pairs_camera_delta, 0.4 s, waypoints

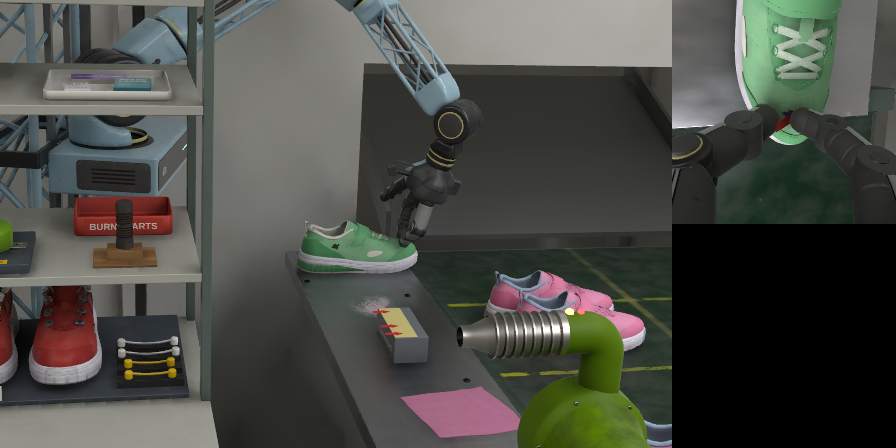R 147 20 2395, -36 82 44, -12 -51 85, 8, tips 0 -16 176, 30 125 157, 0 15 178, -30 123 158. Base. Camera 802, 4 -95 -30

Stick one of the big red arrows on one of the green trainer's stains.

position x=+0 y=+0 z=+0 rotation rx=+0.3 ry=-0.1 rz=+0.3 grip=-3 thumb thumb_x=+0 thumb_y=+0 thumb_z=+0 index index_x=+0 index_y=+0 index_z=+0 middle middle_x=+0 middle_y=-2 middle_z=+0 ring ring_x=+0 ring_y=+1 ring_z=-1 | base forward=+0 left=+0 turn_left=+0.0
